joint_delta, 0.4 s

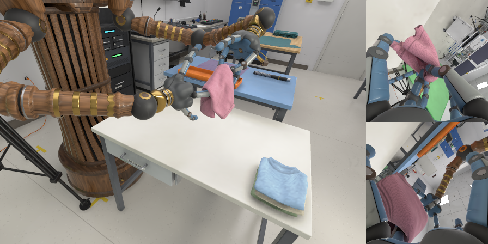R joints 45 82 -100 97 0 33 71, 724 58 936, 8 100 -5, -11 6 99, 195, tips 0 -141 158, 125 0 171, 0 140 161, -110 0 179. L joints 32 78 -57 68 114 -89 -150, 812 85 1005, -10 -81 -58, 99 -12 0, 0, tips 0 9 180, 115 0 177, 0 -11 182, -116 0 177. Torso joints 113. Base. Camera 1063 -553 1231, -45 69 -57, 81 58 6

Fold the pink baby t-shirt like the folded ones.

R494506499481499539503500t500499500i500500500m500500500r500500500 L491505502484503491490499t500471479i501500500m499543466r500500500 B500500500
